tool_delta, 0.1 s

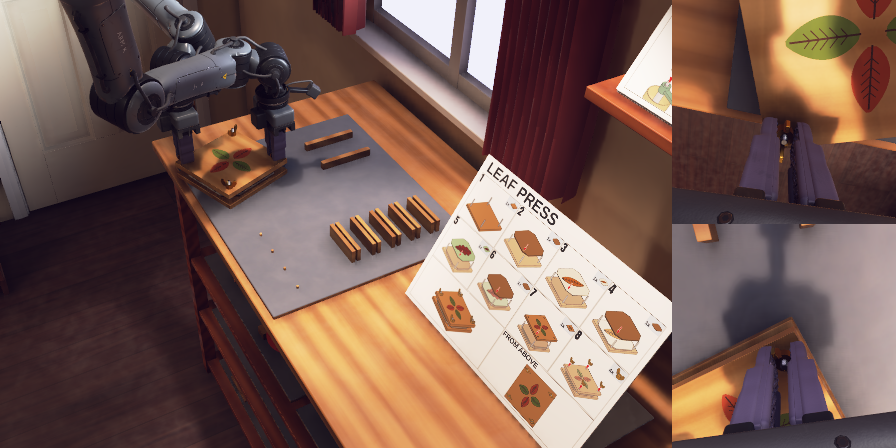R -123 955 1354, 0 100 1, 52 0 -85, 13. L -316 956 1341, -1 100 -1, 51 0 -86, 14. Base. Camera 1024, 0 65 76, 100 -1 0

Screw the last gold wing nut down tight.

R499499501500500500533 L500499501501501499532 B500500500
